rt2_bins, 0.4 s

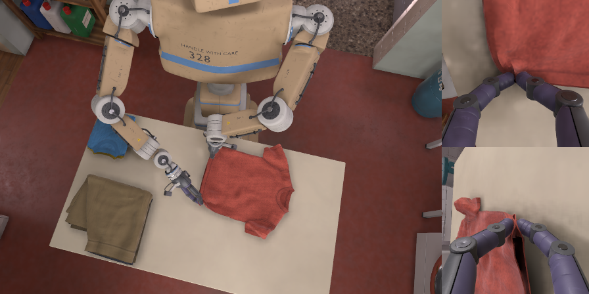R 528 -57 47, 58 60 -54, -11 -61 -79, 0, tips 0 -8 147, 0 7 148. L 303 -11 22, -1 -5 -100, 98 -17 0, 0, tips 0 9 146, 0 -8 147. Base. Camera 643 33 1263, -27 -1 -96, -6 100 0

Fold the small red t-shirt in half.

0 128 128 128 128 128 128 203 128 98 139 128 168 146 128 128 128 128 128 128 197 128 146 131 128 104 134 128 128 128
